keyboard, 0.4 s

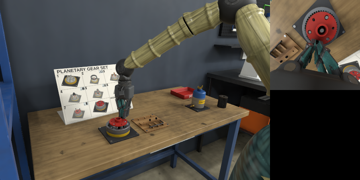R -44 394 833, -1 100 -1, -91 0 41, 8. Base. Camera 473, 1 31 95, 100 -3 0

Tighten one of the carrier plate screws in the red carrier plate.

> d10 r1 s13 e46 z10
